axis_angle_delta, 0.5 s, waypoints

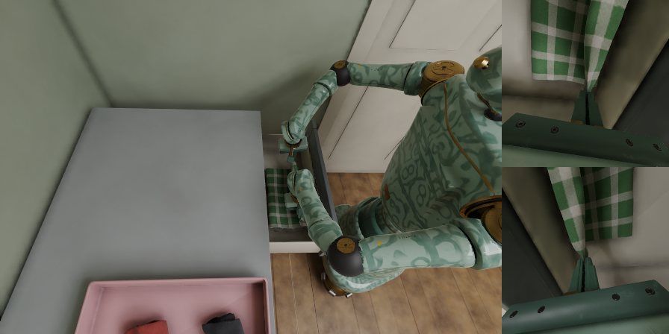R 474 -199 691, -17 -17 -97, 97 15 -20, 2. L 431 63 674, -22 10 -97, -97 -15 20, 2. Base. Camera 628 476 1590, 2 -55 -84, -99 -12 6

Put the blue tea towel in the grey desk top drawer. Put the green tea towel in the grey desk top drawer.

right position: 2.5 0.4 -2.5; rotation: 0.05 -1.00 0.02 9.3; gripper: 0.0
left position: 1.9 0.3 -2.1; rotation: 0.24 -0.97 -0.01 9.2; gripper: 0.0
